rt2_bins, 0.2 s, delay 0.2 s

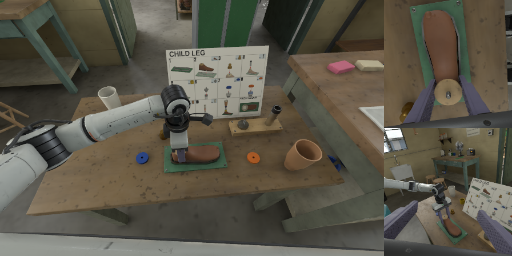R 333 -328 431, 38 88 -29, 83 -46 -30, 128. L 431 54 50, 0 0 -100, -99 -13 0, 48. Base. Head 2 53. Camera 144 3 577, 61 2 -79, 4 -100 0

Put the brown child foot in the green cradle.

0 128 128 128 128 128 128 0 128 129 128 128 128 128 178 128 128 128 128 128
